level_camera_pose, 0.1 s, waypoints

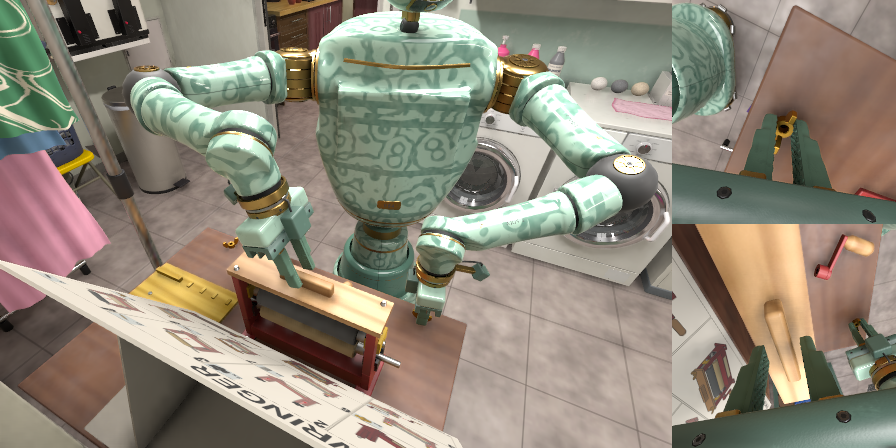R -51 400 366, 30 95 -12, 44 -3 90, 30. L 185 601 431, 1 100 0, -25 0 -97, 15. Base. Camera 619, 1 64 77, 100 -1 0
R487600342530595488544497590030 L546650358501600500475500403015 B500500500

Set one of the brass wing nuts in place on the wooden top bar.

R484597343530595489544497590030 L546650358500600500474500403000
